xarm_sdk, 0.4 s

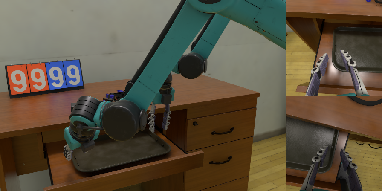R 580 -216 71, 12 -12 -99, -69 -72 0, 44. L 749 84 78, 51 -47 -72, -54 -83 17, 44. Camera 268 720 481, 36 -89 -28, -93 -37 -1
right.set_servo_cartesian([579.7, -216.0, 71.4, -180.0, -9.9, -43.6])
right.set_gripper_position(319)
left.set_servo_cartesian([748.8, 84.1, 77.5, 166.9, -42.3, -24.0])
left.set_gripper_position(320)

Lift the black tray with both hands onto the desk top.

right.set_servo_cartesian([579.5, -216.3, 71.3, -180.0, -9.8, -43.5])
left.set_servo_cartesian([770.5, 67.6, 61.1, 179.1, -45.0, -42.4])
